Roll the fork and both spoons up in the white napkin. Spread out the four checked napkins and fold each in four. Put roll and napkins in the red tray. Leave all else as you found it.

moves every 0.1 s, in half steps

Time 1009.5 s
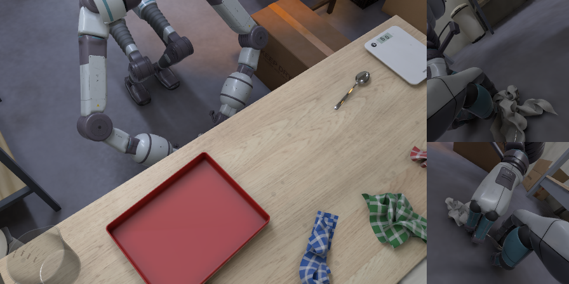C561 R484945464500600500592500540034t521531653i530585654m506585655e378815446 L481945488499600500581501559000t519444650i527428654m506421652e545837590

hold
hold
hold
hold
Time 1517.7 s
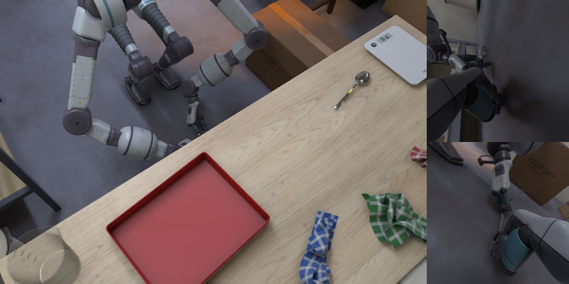C561 R458946482498600498563502577000t529553600i527551650m508554593e353831464 L483943522566568468547496588000t517448650i532440654m506432656e548835593

Ri501495498
Ri501496498
Ri500496498
Ri499498498
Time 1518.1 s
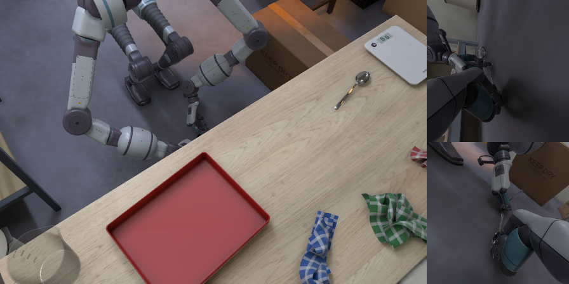C561 R458946482498600498563503577000t529553600i527552650m508554593e352831464 L483943522566568468547496588000t517448650i532441654m506432656e548835593

Ri499500499
hold
Ri499500500
Li500502499
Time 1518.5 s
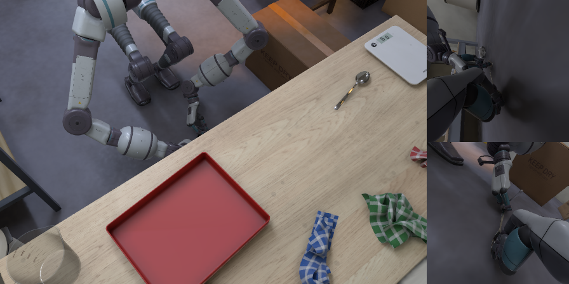C561 R458946482498600498563503577000t530554600i527552650m508554593e352831464 L483943522566568468547496588000t517448650i532441654m506432656e548835593

Ri499499500
Ri500498499
Ri500497499
hold
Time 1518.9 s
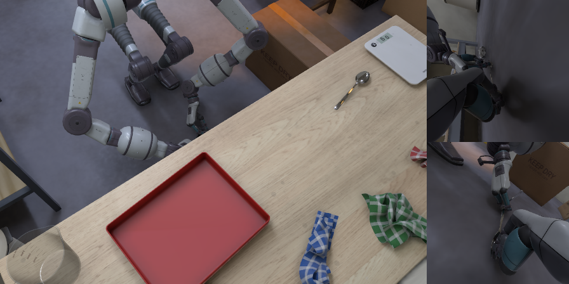C561 R458946482498600498563503577000t530555600i527552650m508554593e352831464 L483943522566568468547496588000t517448650i533442653m506432656e548835593

hold
Ri500497498
hold
hold
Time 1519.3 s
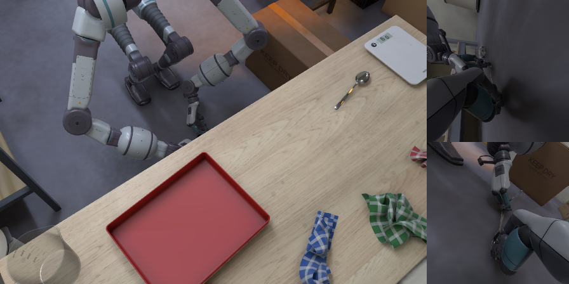C561 R458946482498600498563503577000t530554600i527552650m508554593e353831464 L483943522566568468547496588000t517448650i533442653m506431656e548835593

Ri500497499
Ri500497499
Ri500496498
hold
